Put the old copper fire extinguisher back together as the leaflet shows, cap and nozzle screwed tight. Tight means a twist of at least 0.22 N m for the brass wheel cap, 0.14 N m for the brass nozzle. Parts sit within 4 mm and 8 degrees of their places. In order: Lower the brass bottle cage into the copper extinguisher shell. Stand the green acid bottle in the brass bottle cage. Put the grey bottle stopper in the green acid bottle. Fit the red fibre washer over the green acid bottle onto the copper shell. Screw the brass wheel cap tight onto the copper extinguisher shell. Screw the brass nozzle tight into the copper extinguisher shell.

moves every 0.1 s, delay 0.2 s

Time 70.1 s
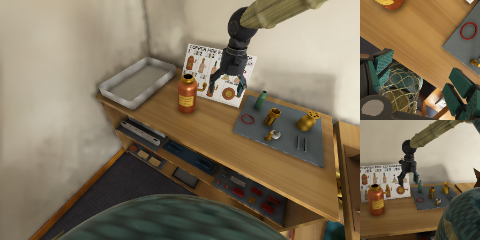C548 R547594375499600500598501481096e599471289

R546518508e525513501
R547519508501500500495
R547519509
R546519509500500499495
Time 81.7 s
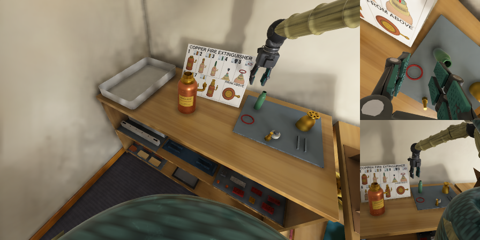C548 R606614422499600499598501480044e618505315

R523513499
R511511500
R503507499
R501502499
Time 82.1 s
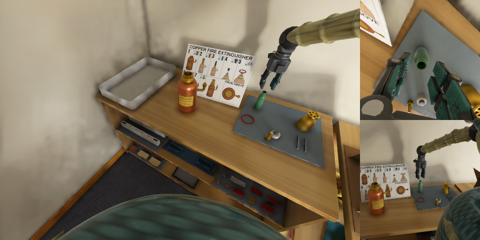C548 R620620422500600499598500480043e626511314

hold
R499499500
hold
hold
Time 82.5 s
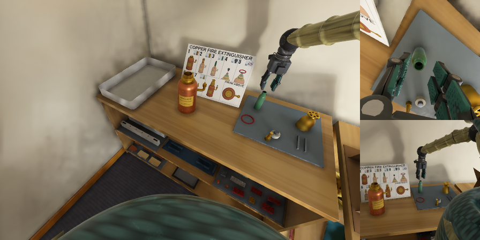C548 R621621422500600500598500480043e626512314

R498500500
R498500501
hold
R499499500
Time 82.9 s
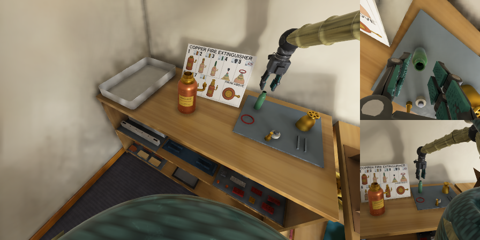C548 R620621422500600500598500480043e626512314

hold
hold
R500506499
R500513498
R500517498
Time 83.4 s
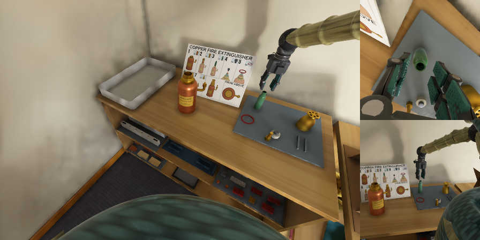C548 R620621422500600500598500480043e626512314

R500517498
R500514499
R500510500
R499505500
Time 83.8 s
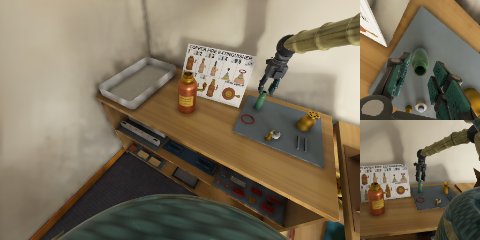C548 R620628422500600499598500480043e626515316

hold
hold
R500499500501500500467
R500500500
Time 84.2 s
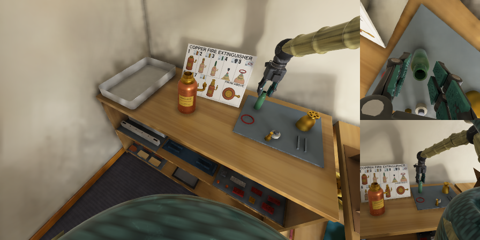C548 R620631422500600499598500480043e626516317

R500501500500500500500
hold
hold
hold
